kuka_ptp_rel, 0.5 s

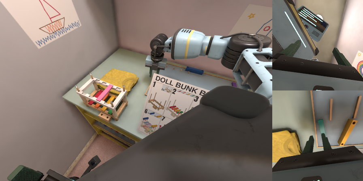R joints 108 55 -97 83 -91 79 76, 548 -391 88, 0 0 -100, -74 -68 0, 27. L joints 1 6 -28 126 164 -72 26, 225 92 306, 0 -20 98, 77 63 13, 110. Torso joints 442. Base. Head -30 50. Camera 160 -39 550, 56 -32 -76, -50 -87 0

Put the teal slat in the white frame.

R: PTP_REL {A1 -2.42, A2 1.27, A3 -0.32, A4 -1.23, A5 -0.72, A6 -2.44, A7 -2.71}
